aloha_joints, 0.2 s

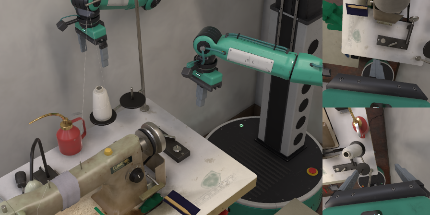R joints 42 13 -22 81 26 -116 21, 669 -216 1027, 0 0 -100, 0 -100 0, 110. L joints 43 33 -64 108 46 -94 62, 527 136 958, 13 0 -99, 0 -100 0, 0. Torso joints 814. Camera 1431 1064 1999, -49 -60 -63, -76 65 -4
[0.754, 0.584, -1.112, 1.881, 0.803, -1.641, 1.076, 0.00, 0.725, 0.223, -0.384, 1.415, 0.460, -2.018, 0.369, 1.00, 0.814]

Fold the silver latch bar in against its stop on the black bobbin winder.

[0.739, 0.503, -1.171, 1.796, 0.706, -1.569, 1.102, 0.00, 0.725, 0.223, -0.383, 1.415, 0.460, -2.017, 0.369, 1.00, 0.815]
